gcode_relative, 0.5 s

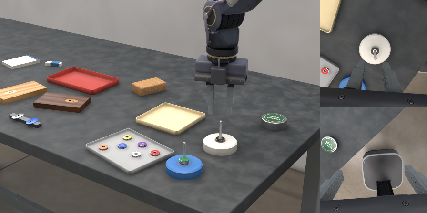R 440 71 243, 0 0 -100, 0 -100 0, 110. L 392 425 101, 0 0 -100, -53 -85 0, 30. Camera -645 860 591, 88 -25 -40, -27 -96 -1

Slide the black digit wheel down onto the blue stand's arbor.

T1 G91 G1 X0.0 Y-0.1 Z0.0
T2 G91 G1 X2.9 Y-4.9 Z-5.3
